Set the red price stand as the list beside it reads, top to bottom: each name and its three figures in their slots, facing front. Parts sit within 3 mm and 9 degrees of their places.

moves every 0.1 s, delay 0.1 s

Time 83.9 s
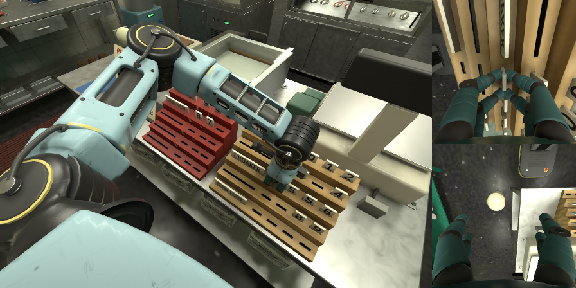C550 R636565228500600500423500564112t519434631i519566631m481566631r481434631e598519162 L549623323513598516563479575001t519508631i519491631m481495631r481506630e475544342 E539550

hold
Li500520490
hold
L499498500
L498490499
L497480498
L493470497
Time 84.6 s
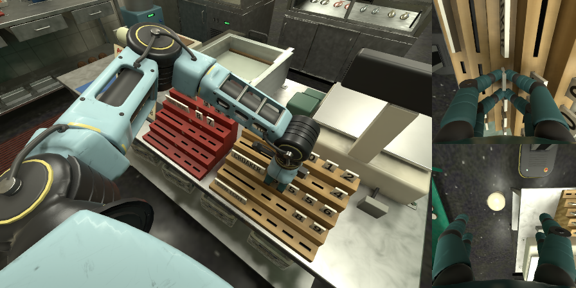C550 R636565228500600500423500564112t519434631i519566631m481566631r481434631e598519162 L549622322513598516563479575000t519508631i519491631m481496630r481506630e475544342 E539550

L487464498500500502500
L477462507500500503500
L468463518500500504500e467483500
L461472532500499505500e456488501
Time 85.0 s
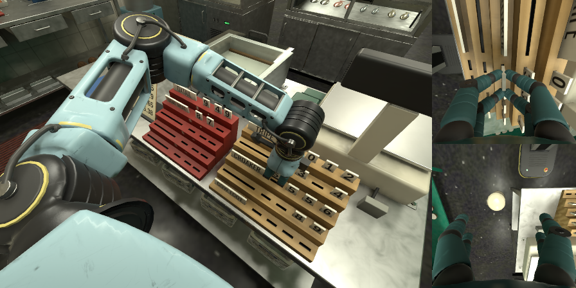C550 R636565228500600500423500564112t519434631i519566631m481566631r481434631e598519162 L546612322512598517563480575000t519508631i519491631m481496630r481506630e471539342 E539550

L457481543500499505500e454493499
L456490549500499506500e454501499
L456496553500499506500e458505497
L456500554500499506500
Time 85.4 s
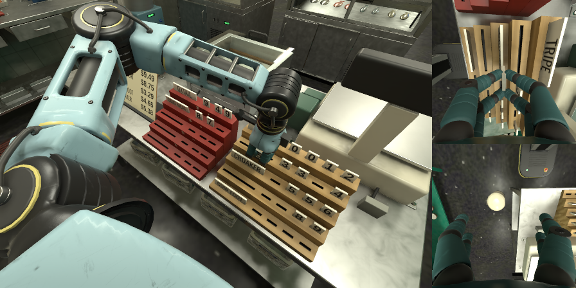C550 R636565228500600500423500564112t519434631i519566631m481566631r481434631e598519162 L532604336507598517564483575000t519508631i519491631m481496630r481506630e453537342 E539550

L456502554501500506500
L457503555501500505500
L458505554501500505500
L462509550501499505500
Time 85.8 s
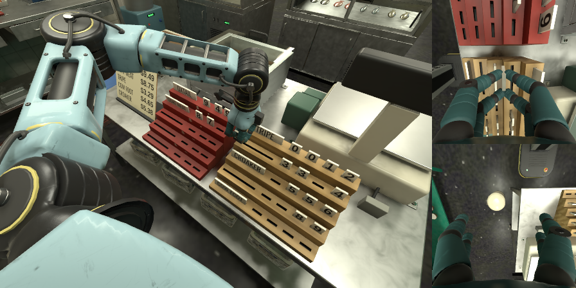C550 R636564228500600500423500564112t519434631i519566631m481566631r481434631e598519162 L520605354501599517564486575000t519508631i519491631m481496630r481506630e442540340 E539550

L468512543501499505500
L478514532
L487514521501500503500
L493510511
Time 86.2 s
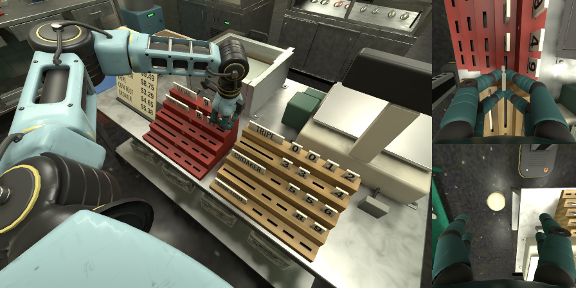C550 R636564228500600500423500564112t519434631i519566631m481566631r481434631e598519162 L511608366497599517564489576000t519508631i519491631m481496630r481506630e439542340 E539550

hold
L498502501
hold
hold
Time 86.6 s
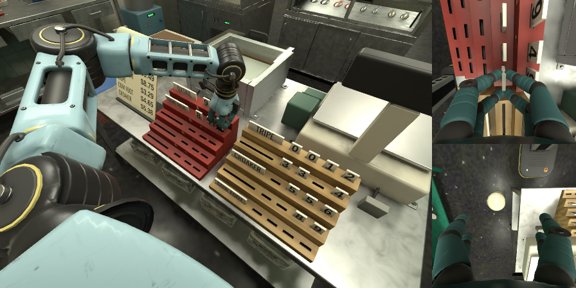C550 R636564228500600500423500564112t519434631i519566631m481566631r481434631e598519162 L510610369496598518565489576000t519508631i519491631m481496630r481506630e439543340 E539550

hold
L499501500
L499503500499500499500
L500505500
L501506499e503498501
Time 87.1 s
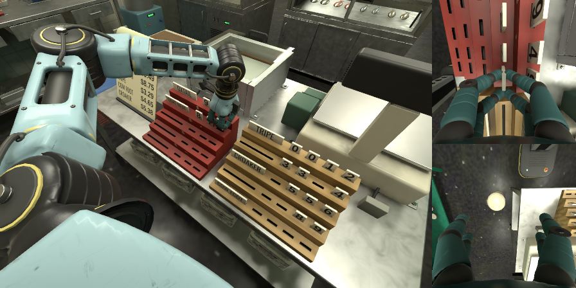C550 R636564228500600500423500564112t519434631i519566631m481566631r481434631e598519162 L510611369496598517565489576000t519508631i519491631m481496630r481506630e439543340 E539550

L500506499498500498500
L499506500496500495500
L497506501494500493500
L496506502493501492500
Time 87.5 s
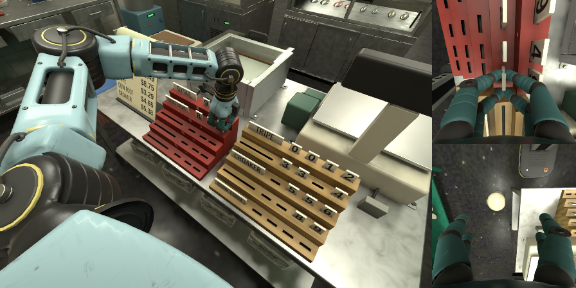C550 R636565228500600500423500564112t519434631i519566631m481566631r481434631e598519162 L510614369499599514564490576000t519508631i519491631m481496630r481506630e439543340 E539550

L496505502494501492500
L497504502496500494500
L498502501
hold
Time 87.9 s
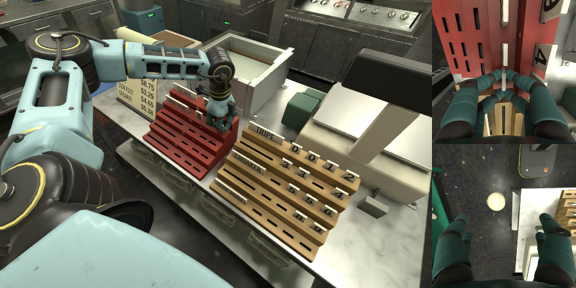C550 R636565228500600500423500564112t519434631i519566631m481566631r481434631e598519162 L510615370506599508564490576000t519508631i519491631m481496630r481506630e436545339 E539550

hold
Lt500489495m500516491r500484492
Lt500495498i500510496m500508496r500492496
L499499499501500499500t500501500i500499500m500499500r500501500
L498498498503500497500t500502500i500498500m500498500r500502500
L498495498505500495500t500504500i500496500m500496500r500504500
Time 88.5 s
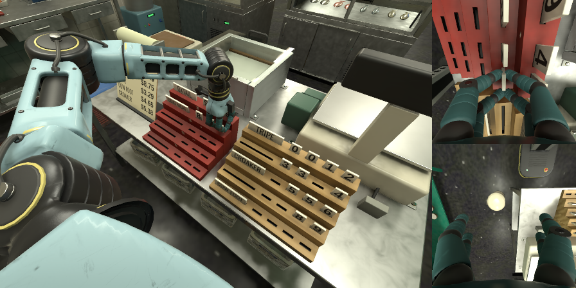C550 R636565228500600500423500564112t519434631i519566631m481566631r481434631e598519162 L509615370507599508564489576002t519508631i519490631m481495630r481507630e435545339 E539550

L498489498505500496500t500507500i500493500m500492500r500507500
L499483497t500507500m500492500
L505477492502500499500t500504500i500497499m500493500r500506500
L514472487t500498500i500502499m500499500r500500501
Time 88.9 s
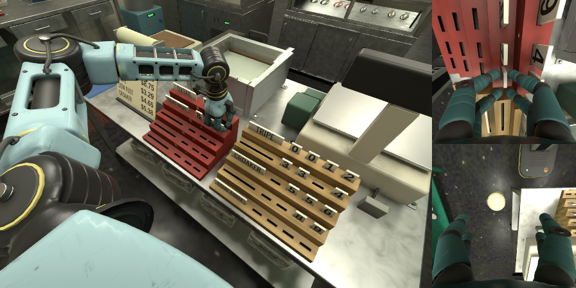C550 R636565228500600500423500564112t519434631i519566631m481566631r481434631e598519162 L509613370511599513563483576014t519515631i519484632m481488631r481513630e432546337 E539550

L530470482501500499500
L544472478501500499500i500503500
L555475476r500499500e547481513
L560480476501500499500e554481512
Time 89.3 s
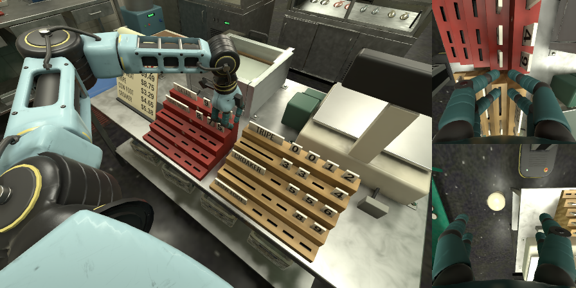C550 R636565228500600500423500564112t519434631i519566631m481566631r481434631e598519162 L519603364512598514563481576011t519513631i519486631m481487631r481513631e440541340 E539550

L560486478501500499500e554484509
L554493482502500499500e550489506
L540501488e538494503
L526507493
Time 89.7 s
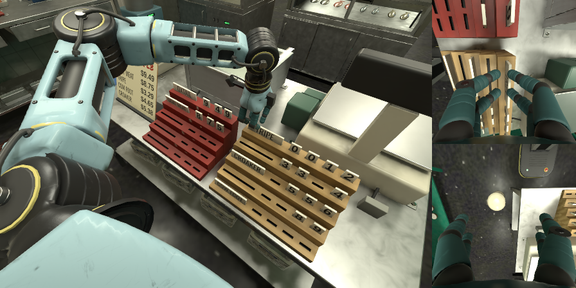C550 R636565228500600500423500564112t519434631i519566631m481566631r481434631e598519162 L537599358512598515563480575010t519513631i519487631m481487631r481513631e456537342 E539550

L513508497
hold
hold
hold
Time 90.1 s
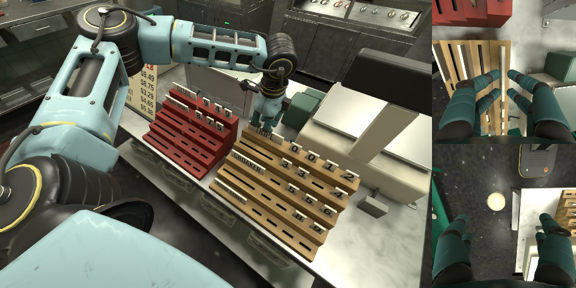C550 R636565228500600500423500564112t519434631i519566631m481566631r481434631e598519162 L542601356512598516563480575010t519513631i519487631m481487631r481513631e459537342 E539550

hold
L498507501500500499500
L497515501
L497521501
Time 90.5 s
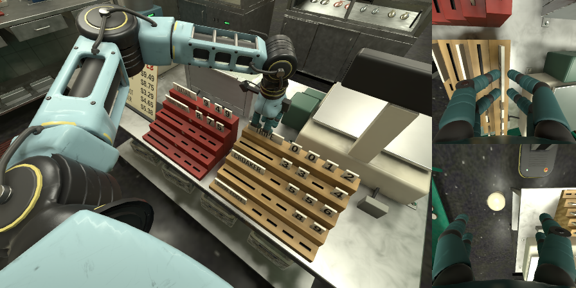C550 R636565228500600500423500564112t519434631i519566631m481566631r481434631e598519162 L542602357513598516563479575010t519513631i519487631m481487631r481513631e459537342 E539550

L497521500
L498515500
hold
hold
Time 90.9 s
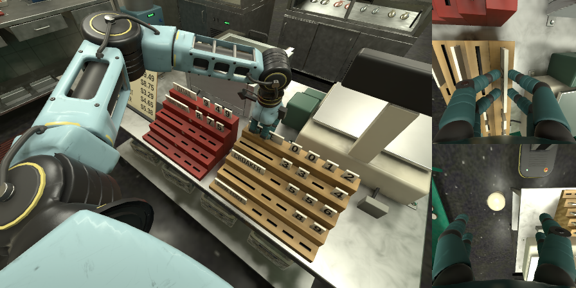C550 R636565228500600500423500564112t519434631i519566631m481566631r481434631e598519162 L542608357513598516563479575010t519513631i519487631m481487631r481513631e459540343 E539550

Lt500495500i500505500m500504500r500495500
hold
Lt500495500r500495500
Lt500501500i500499500m500504500
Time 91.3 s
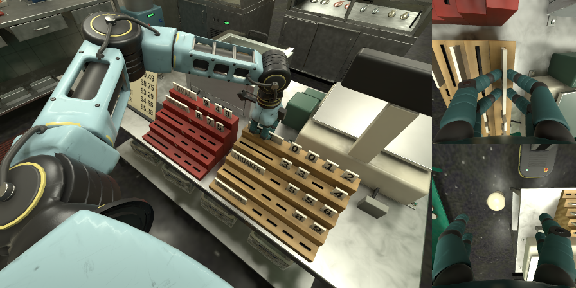C550 R636565228500600500423500564112t519434631i519566631m481566631r481434631e598519162 L542608357513598516563479575004t519509631i519490631m481489631r481510632e459540343 E539550

Lt500496498i500507497m500506498r500493497
Lt500491496i500514493m500513494r500486493
Lt500487494i500520490m500518491r500480490
Lm500518490r500481490
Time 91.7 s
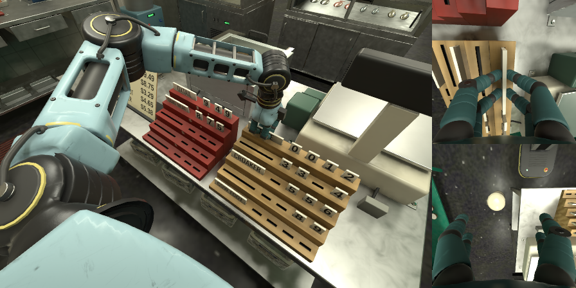C550 R636565228500600500423500564112t519434631i519566631m481566631r481434631e598519162 L542609357513598516563479575001t519508631i519491630m481491631r481508631e459540343 E539550

hold
hold
L499498499m500517491
L498487498
L496474497
